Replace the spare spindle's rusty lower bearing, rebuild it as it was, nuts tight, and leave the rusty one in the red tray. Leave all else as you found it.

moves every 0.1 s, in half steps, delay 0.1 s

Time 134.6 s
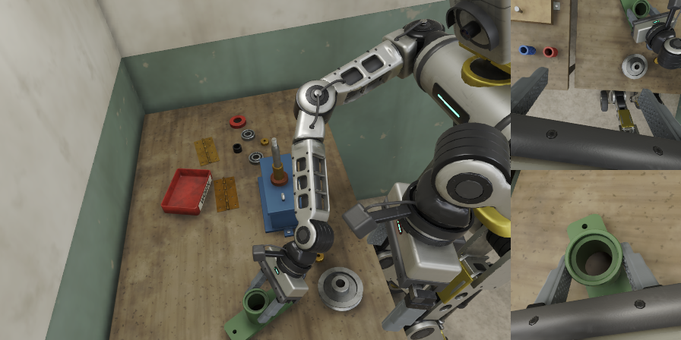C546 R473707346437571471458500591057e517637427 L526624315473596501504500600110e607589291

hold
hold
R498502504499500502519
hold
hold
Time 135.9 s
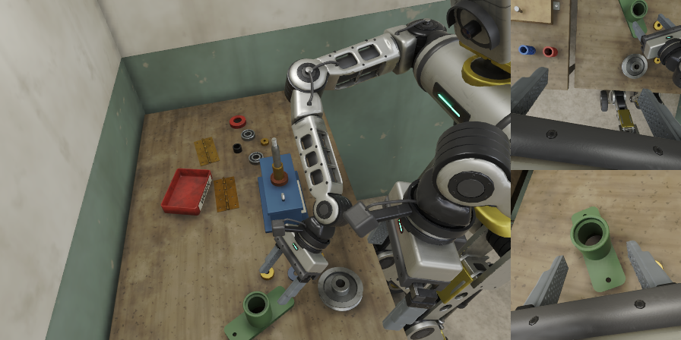C546 R487691356438571467453500588070e510621441 L526623315473596501504500600110e607589290

R553438575504486497500e489436580
R547442583501486498496e494446589
R543446590501486498500e500450599
R538452595501486498496e508458606
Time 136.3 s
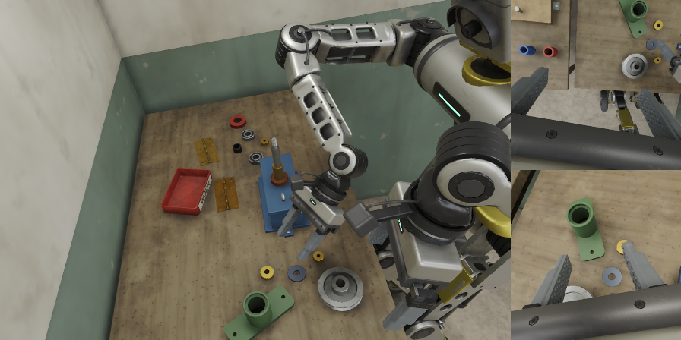C546 R497678373442572461445500583063e509609460 L526623315473596501504500600110e607589290

R532458598501484498500e517462618
R526464602501484498496e528472628
R518470607500484500500e542482639
R515478609500484500496e558494648
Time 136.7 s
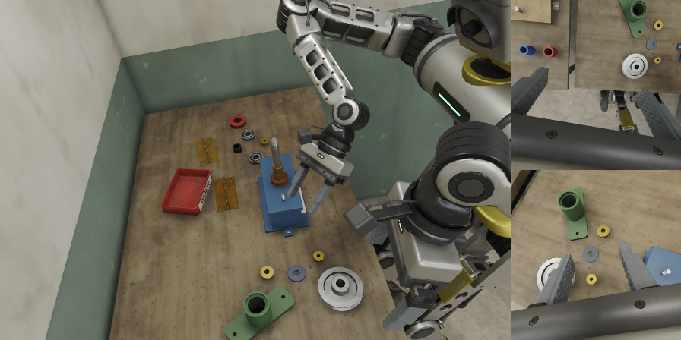C546 R504669394447572455436500577055e514603486 L526624315473596501504500600110e607589290

R508484606500486500500e571508644
R503492572500490500500
R500498530
hold
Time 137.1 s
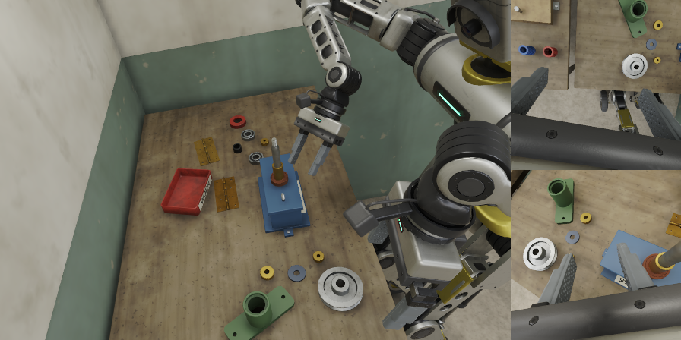C546 R505666412451571450429500571051e525605508 L526623316472596501504500600110e607589290

hold
hold
R495478506501500498493
R486456513501498498500
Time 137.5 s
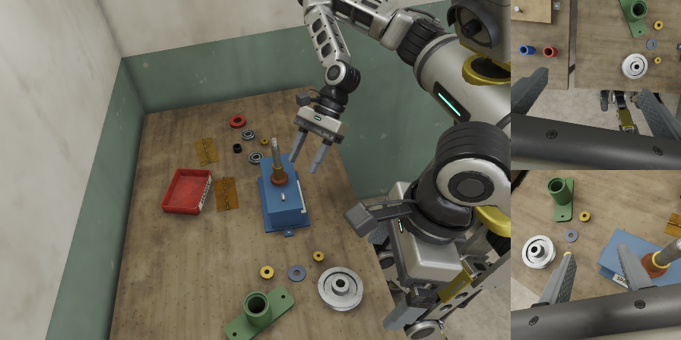C546 R505666412451572451429500571050e526604508 L526623315473596501504500600110e607589290

R470442532500494500500
R453444550499490502500
R443456561499488502500e564518563
R444476559499488502500
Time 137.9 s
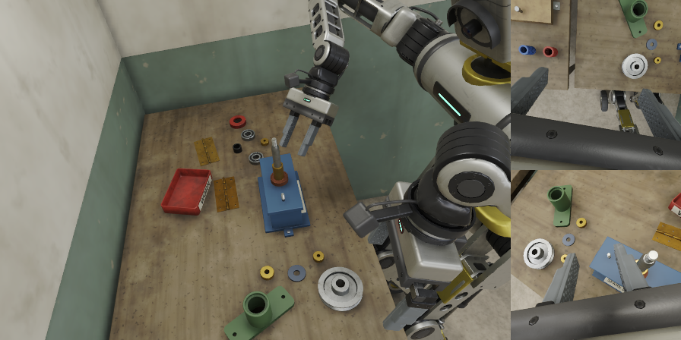C546 R497655420453571448426500567044e538604520 L526623315473596501504500600110e607589290

R459510544e526540532
R474546527500496500500e507544517
R489576512
R497596505
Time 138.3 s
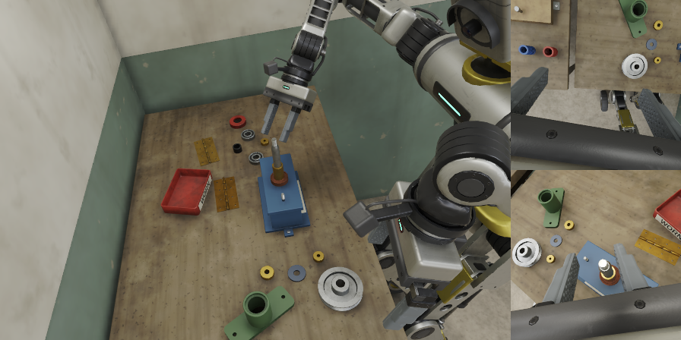C546 R490657428456571445423500563044e541611524 L526623315473596501504500600110e607589290

R502606501
R502604501
R502586501
R500562500
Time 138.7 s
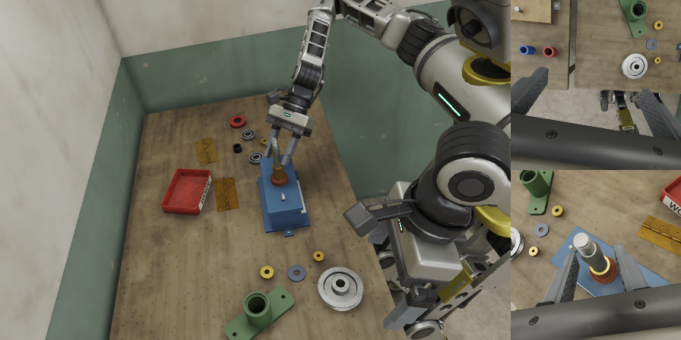C546 R490681428456571445422500563044e537620523 L526623315473596501504500600110e607589290

R500534500e496524500
hold
hold
hold
